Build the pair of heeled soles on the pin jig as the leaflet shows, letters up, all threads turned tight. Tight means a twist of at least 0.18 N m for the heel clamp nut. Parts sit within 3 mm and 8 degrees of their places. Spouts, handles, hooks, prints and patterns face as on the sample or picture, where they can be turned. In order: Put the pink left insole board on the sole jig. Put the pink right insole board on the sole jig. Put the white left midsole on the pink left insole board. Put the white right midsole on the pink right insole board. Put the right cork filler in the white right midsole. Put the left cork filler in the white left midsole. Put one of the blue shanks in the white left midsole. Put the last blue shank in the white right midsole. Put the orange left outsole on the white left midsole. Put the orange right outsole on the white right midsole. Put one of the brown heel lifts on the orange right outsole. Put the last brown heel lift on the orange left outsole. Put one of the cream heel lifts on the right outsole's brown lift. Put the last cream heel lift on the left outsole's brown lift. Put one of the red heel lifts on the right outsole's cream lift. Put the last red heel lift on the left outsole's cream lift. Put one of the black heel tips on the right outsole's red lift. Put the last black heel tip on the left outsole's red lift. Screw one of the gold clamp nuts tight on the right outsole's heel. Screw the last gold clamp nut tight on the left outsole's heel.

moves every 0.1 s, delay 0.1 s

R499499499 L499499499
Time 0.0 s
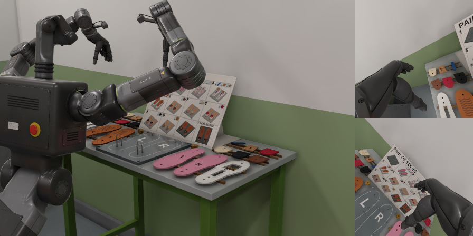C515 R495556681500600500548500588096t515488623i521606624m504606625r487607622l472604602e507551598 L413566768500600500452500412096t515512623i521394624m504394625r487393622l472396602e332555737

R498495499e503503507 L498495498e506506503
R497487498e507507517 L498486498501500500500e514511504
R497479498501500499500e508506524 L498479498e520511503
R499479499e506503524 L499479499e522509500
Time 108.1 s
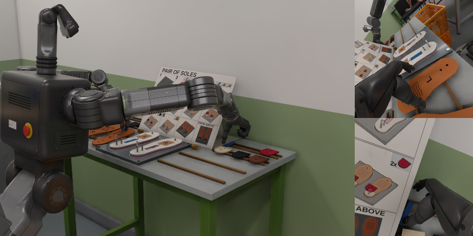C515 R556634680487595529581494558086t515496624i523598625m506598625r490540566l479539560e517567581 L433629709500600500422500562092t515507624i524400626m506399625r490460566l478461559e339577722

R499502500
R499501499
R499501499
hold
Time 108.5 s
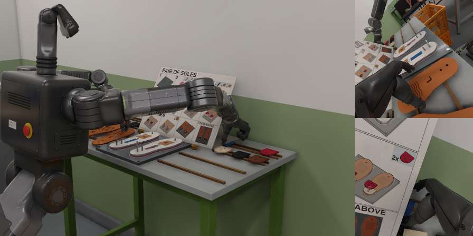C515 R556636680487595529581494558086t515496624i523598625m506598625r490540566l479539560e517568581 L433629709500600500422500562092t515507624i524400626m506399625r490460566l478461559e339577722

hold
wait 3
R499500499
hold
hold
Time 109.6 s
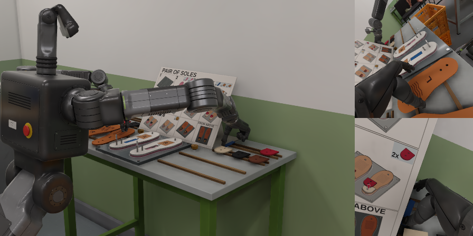C515 R556637680487595529581494558086t516496624i523598625m506598625r490540566l479539560e517568581 L433629709500600500422500562092t515507624i524400626m506399625r490460566l478461559e339577722

Rt499500501
hold
hold
Rt499500500
hold
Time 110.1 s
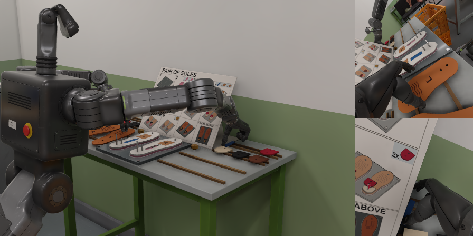C515 R556637680487595529581494558086t515496625i523598625m506598625r490540566l479539560e517568581 L433629709500600500422500562092t515507624i524400626m506399625r490460566l478461559e339577722

R501499499
R503499498
R507499497t498500499
R510499495
R511499494
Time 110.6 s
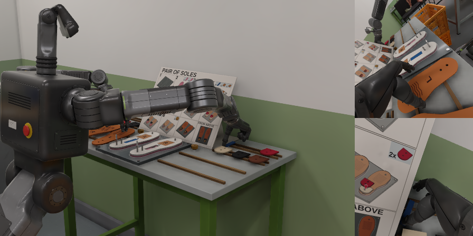C515 R557637680487595529581494558087t515496625i523598625m506598625r490540566l479539560e517569581 L433629709500600500422500562092t515507624i524400626m506399625r490460566l478461559e339577722

R512499494
R512499494
R512498494
R511498495t499501501
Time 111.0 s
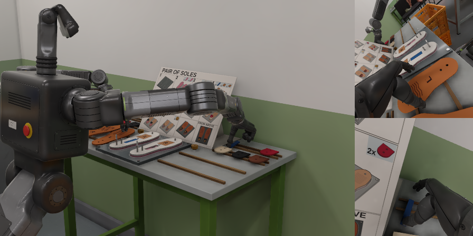C515 R563637677487595529581494558087t514495624i523598625m506598625r490540566l479539560e517571580 L433629709500600500422500562092t515507624i524400626m506399625r490460566l478461559e339577722

R510498495t500501501
R507498497
R503496498
R500493499t500502500
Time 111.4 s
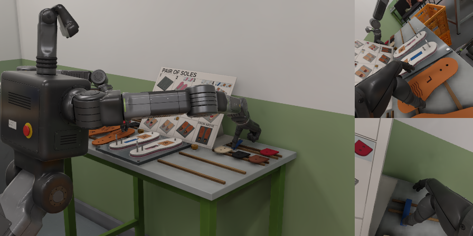C515 R567636676487595529581494558087t515495625i523598625m506598625r490540566l479539560e517572580 L433629709500600500422500562092t515507624i524400626m506399625r490460566l478461559e339577722

R499488499
R499487499500500499500t500503500i500495500m500496500
R497490499498501498500t500504500m500495500
R494494498494502497500t500504500i500495500
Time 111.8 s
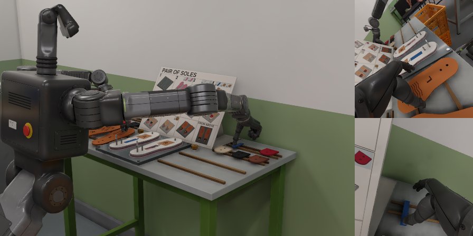C515 R567633676487595529581493558084t515498625i523597625m506597625r490540566l479539560e517571579 L433629709500600500422500562092t515507624i524400626m506399625r490460566l478461559e339577722

R490494497489503496500t500501500i500499500m500500499e496480511
R488492495486504494500t500504500i500497500m500498500r500500499l500500499
R487491495485504493500t500499500i500499500m500499500r499500500l501500500
R489492494486504494500t500501500i500498500m500498500r500500499
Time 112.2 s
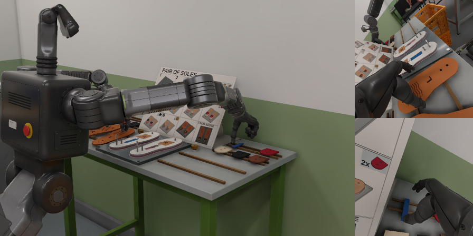C515 R564631674493598517583496556076t515501625i523592625m506593625r490540566l479539559e516564582 L433629709500600500422500562092t515507624i524400626m506399625r490460566l478461559e339577722

R492494496489503496500i501500500m500499500r500500501
R495496497493502497500
R497498498
hold
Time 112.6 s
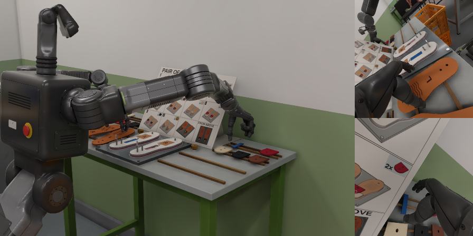C515 R561629672500600502585499552074t515502625i524591625m506591625r490540566l479539560e514559586 L433629709500600500422500562092t515507624i524400626m506399625r490460566l478461559e339577722

hold
Rr500500499
Ri500498500m500498500
R499500500500497500500m500499500
R499501501499494500500t500505500i499496500m500497500r500500499l500500499
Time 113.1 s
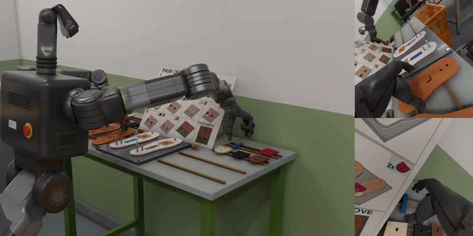C515 R561629672501600501585499552073t515502625i524590625m506591625r490540566l479539560e514558586 L433629709500600500422500562092t515507624i524400626m506399625r490460566l478461559e339577722

R498503501499489501500t500502500i500499500m500499500r500500501l499500500
R498505502500485501500t500502500i500499500m500498500r499500500
R498507502500484500500i500501500m500499500r500500501l500500501
R498509501500486500500m500500501
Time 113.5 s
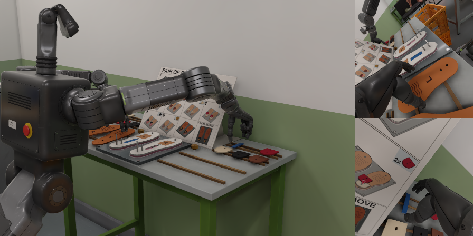C515 R560630673500600500577500563068t515505625i524588625m506589625r490540566l478539559e515561585 L433629709500600500422500562092t515507624i524400626m506399625r490460566l478461559e339577722

R498511501500491500500m500501500l501500500
R499514500500496500500
R500512499500499500500
R500509498i500498500m500498500
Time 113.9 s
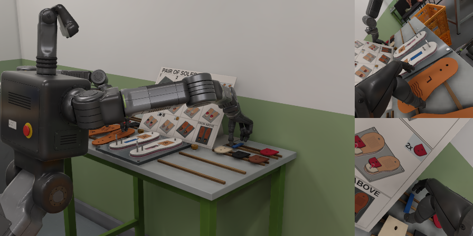C515 R560635674500600499568500573068t515505625i524588625m506589625r490540567l479539560e516565585 L433629709500600500422500562092t515507624i524400626m506399625r490460566l478461559e339577722

Rt500503500i500495500m500495500
R499500499i500495500
R498499500t500503500i500495500m500495500
Rt500499500i500499500m500495500
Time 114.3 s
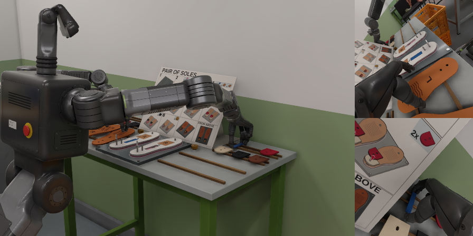C515 R560638673500600500568501573063t515507625i524584625m506585625r490540567l479539560e516567585 L433629709500600500422500562092t515507624i524400626m506399625r490460566l478461559e339577722

Rm500495500
Rt500503500i500498500m500499500r500500499
Rt500510500i500496500m500499500r500500497l500500498
Rt501514500i500494500m500497499
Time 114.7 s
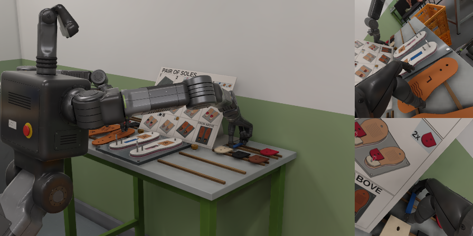C515 R560638674500600500568501573062t515505625i524583625m506583626r490540566l479539560e516567585 L433629709500600500422500562092t515507624i524400626m506399625r490460566l478461559e339577722

Rr500500497l501500497
R500498499i499493500m500494499r500500497
R499493499r500500497l501501497
R498486498r500500497
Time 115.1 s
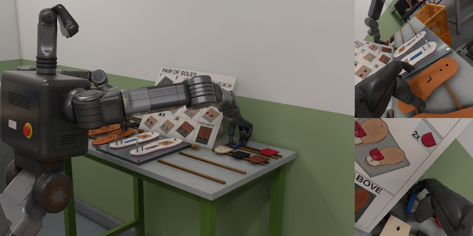C515 R560638674500600499568501573060t515508625i524583626m506583625r490540562l479539556e516566585 L433629709500600500422500562092t515507624i524400626m506399625r490460566l478461559e339577722

R492477492r500500497l500500498
R485471484r500500497l500500498
R474474473e502476466
R464483464e502479459
